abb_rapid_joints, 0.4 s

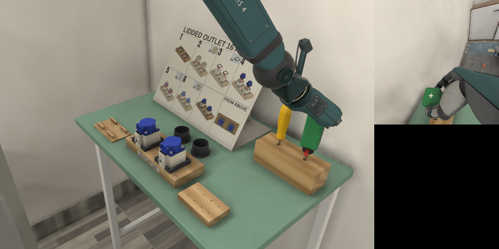R joints 95 66 76 -8 86, 31 -749 214, 55 -59 -59, -83 -41 -38, 26, tips 12 17 124, 16 73 125, 6 44 68. Torso joints 838. Base. Camera -430 -175 608, 76 -37 -54, -44 -90 1
MoveAbsJ [94.8,66.0,76.1,-7.8,85.6], vmax, fine, tool0;
g_MoveTo 26.1;
Set_thumb [12.0,17.3,124.2];
Set_index [15.7,72.6,125.4];
Set_middle [6.3,44.2,68.0];
Set_torso [838.1];
Set_base [0.0,0.0,0.0];

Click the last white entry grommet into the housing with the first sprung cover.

MoveAbsJ [94.7,65.9,75.9,-7.0,86.2], vmax, fine, tool0;
g_MoveTo 29.6;
Set_thumb [12.0,13.9,124.3];
Set_index [15.9,76.0,125.6];
Set_middle [6.4,44.3,68.0];
